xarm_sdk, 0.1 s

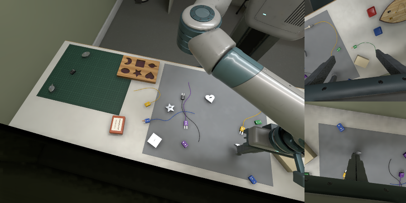R 649 55 832, 0 0 -100, 25 -97 0, 0. L 480 206 970, 0 0 -100, 0 100 0, 128. Base. Camera 864 -200 1359, -38 -18 -91, -48 88 3
right.set_servo_cartesian([648.9, 55.4, 831.8, 179.9, -0.2, 14.5])
right.set_gripper_position(1)
left.set_servo_cartesian([479.8, 206.4, 970.4, -179.9, -0.1, 180.0])
left.set_gripper_position(850)
base.move(0.0, 0.0, 0.0)

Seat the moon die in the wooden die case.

right.set_servo_cartesian([649.0, 55.2, 842.9, 179.8, -0.2, 14.5])
right.set_gripper_position(3)
left.set_servo_cartesian([479.8, 206.3, 970.4, -180.0, -0.1, 180.0])
